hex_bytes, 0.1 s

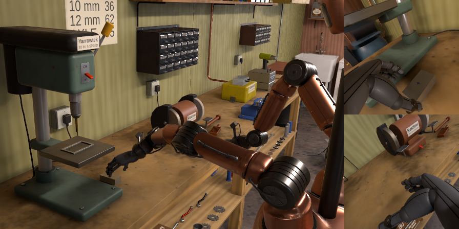R 173 598 1434, -91 38 -15, -4 29 96, 81, tips 13 -10 103, 18 89 104, 3 90 105, -11 90 102. L -207 667 1360, -39 88 29, 77 14 62, 66, tips 13 1 105, 18 -78 105, 3 -79 105, -10 -79 102. Camera 1605, 1 30 96, 100 -3 0

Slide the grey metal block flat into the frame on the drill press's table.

8008008008008008000008008008008008008008008008008008008007F17F08608008008004508017F18017FF82180080081980080081B800
